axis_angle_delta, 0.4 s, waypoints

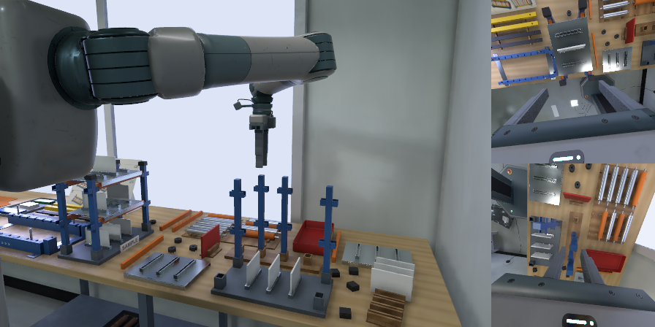R 689 -278 1154, 0 1 -100, 100 1 0, 37. L 497 343 1310, 0 0 -100, 0 -100 0, 128. Base. Camera -381 -622 1342, 92 35 -17, 35 -94 0

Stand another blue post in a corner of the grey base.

right position: 0.2 0.1 -8.8; rotation: -0.32 -0.01 -0.95 1.6
left position: 0.0 0.0 0.0; rotation: 0.28 0.96 0.00 0.1
base: 0.0 0.0 0.0
